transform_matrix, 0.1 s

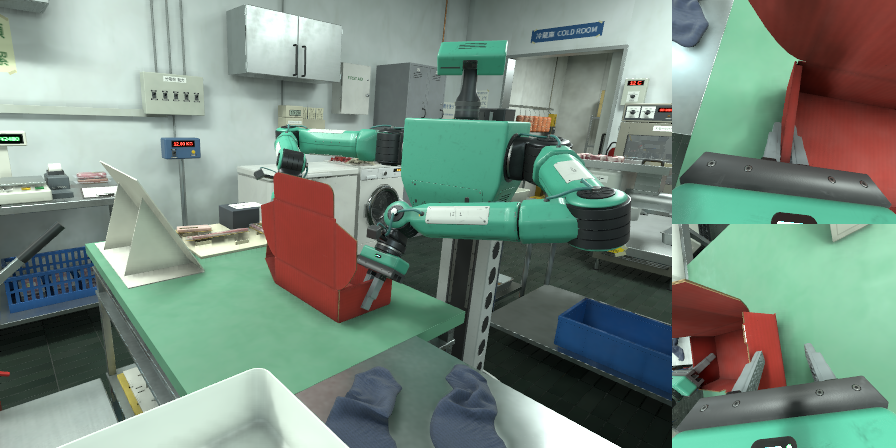R 540 -284 114, 44 32 -84, -13 -90 -41, 59. L 597 53 27, 53 -8 -85, -15 -99 0, 9. Base. Camera 1260 537 427, -73 -63 -26, -66 75 4
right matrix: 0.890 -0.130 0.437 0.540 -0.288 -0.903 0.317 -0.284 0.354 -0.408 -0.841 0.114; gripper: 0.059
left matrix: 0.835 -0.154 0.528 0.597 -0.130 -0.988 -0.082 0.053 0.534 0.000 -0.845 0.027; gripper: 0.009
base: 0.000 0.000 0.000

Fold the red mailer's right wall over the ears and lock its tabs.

right matrix: 0.861 -0.132 0.491 0.544 -0.310 -0.902 0.302 -0.252 0.403 -0.412 -0.817 0.123; gripper: 0.060
left matrix: 0.839 -0.148 0.523 0.597 -0.125 -0.989 -0.080 0.052 0.529 0.002 -0.848 0.024; gripper: 0.000
